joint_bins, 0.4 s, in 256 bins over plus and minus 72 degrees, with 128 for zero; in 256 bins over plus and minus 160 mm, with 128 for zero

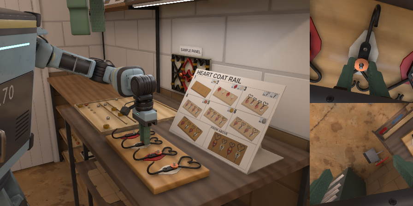R joints 147 57 -101 98 -60 113 -135, 380 -336 458, 0 0 -100, 0 100 0, 110. L joints 72 40 -74 102 67 -91 86, 442 196 43, 0 0 -100, -45 89 0, 24. Torso joints 502. Base. Camera 454 -714 457, 3 96 -29, 100 -4 -2

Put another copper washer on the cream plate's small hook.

128 128 128 128 128 128 128 255 128 128 128 128 128 128 128 79 128 128 128 128
